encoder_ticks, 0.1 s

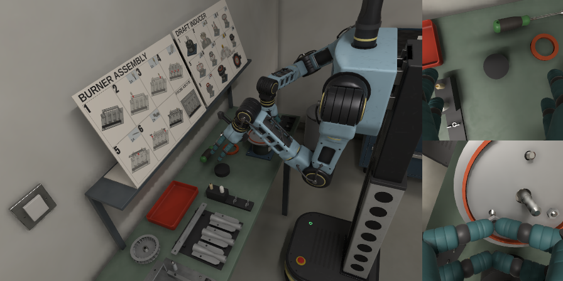R joints 48 30 -72 113 51 -102 45, 375 -77 97, 4 -7 -100, 87 49 0, 0, tips 19 -6 108, 19 10 110, -19 5 108, -19 -7 108. L joints 2 -6 -3 134 0 -107 78, 447 186 185, 48 -12 -87, -25 -97 0, 112, tips 19 66 131, 19 -66 131, -19 -66 131, -19 66 132. Torso joints 781. Base. Camera 49 920 876, 42 -66 -62, -89 -44 -13
2591,2385,1232,3336,2633,889,2558,0,19,-6,108,19,10,110,-19,5,108,-19,-7,108,2066,1977,2013,3574,2051,835,2930,112,19,66,131,19,-66,131,-19,-66,131,-19,66,132,781,0,0,2048

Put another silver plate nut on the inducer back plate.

2589,2384,1229,3333,2629,893,2558,0,19,-4,106,19,2,104,-19,0,104,-19,-2,105,2066,1977,2013,3574,2051,835,2930,112,19,66,131,19,-66,131,-19,-66,131,-19,66,131,781,0,0,2048
